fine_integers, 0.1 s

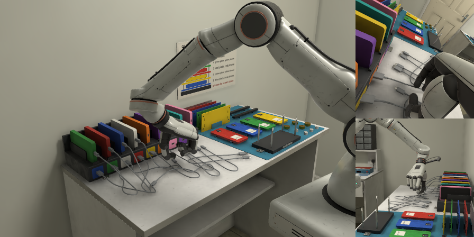R 630 158 30, 10 -4 -99, -8 -100 3, 7, tips 24 46 154, 25 87 156, 9 62 105, -14 57 94, -31 56 85. Base. Camera -287 748 572, 79 -51 -34, -55 -84 -2
62983,15815,3025,30988,-1251,1533,667,2441,4638,15439,2502,8667,15642,875,6202,10547,-1386,5728,9402,-3052,5551,8491,0,0,0

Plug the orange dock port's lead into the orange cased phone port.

63408,16051,2829,30988,-1243,1539,692,2449,4626,15442,2445,8691,15705,862,6197,10554,-1440,5730,9384,-2980,5555,8476,13,1,0
